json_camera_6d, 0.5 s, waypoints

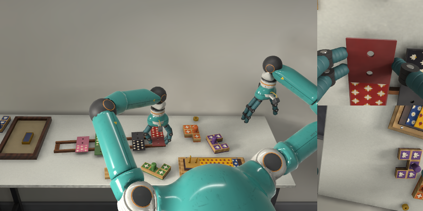R 425 40 1461, -3 82 57, -94 17 -30, 126, tips 0 -75 146, 12 74 147, -12 74 147. L -2 153 1547, 1 83 56, -100 5 -7, 51, tips 0 34 145, 12 -34 147, -12 -34 147. Base. Camera 1063, 2 -82 -57
{"right": {"position": [0.425, 0.040, 1.461], "rotation": [0.346, 0.539, -0.768, -0.938, 0.173, -0.301], "gripper": 0.126, "thumb": [0.000, -0.075, 0.146], "index": [0.012, 0.074, 0.147], "middle": [-0.012, 0.074, 0.147]}, "left": {"position": [-0.002, 0.153, 1.547], "rotation": [0.086, 0.556, -0.827, -0.996, 0.055, -0.067], "gripper": 0.051, "thumb": [0.000, 0.034, 0.145], "index": [0.012, -0.034, 0.147], "middle": [-0.012, -0.034, 0.147]}, "base": [0.000, 0.000, 0.000]}

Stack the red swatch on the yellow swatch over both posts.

{"right": {"position": [0.425, 0.040, 1.461], "rotation": [0.346, 0.538, -0.769, -0.938, 0.180, -0.296], "gripper": 0.126, "thumb": [0.000, -0.075, 0.146], "index": [0.012, 0.074, 0.147], "middle": [-0.012, 0.074, 0.147]}, "left": {"position": [0.044, 0.147, 1.502], "rotation": [-0.418, 0.499, -0.759, -0.908, -0.230, 0.349], "gripper": 0.037, "thumb": [0.000, 0.023, 0.143], "index": [0.012, -0.024, 0.145], "middle": [-0.012, -0.024, 0.145]}, "base": [0.000, 0.000, 0.000]}
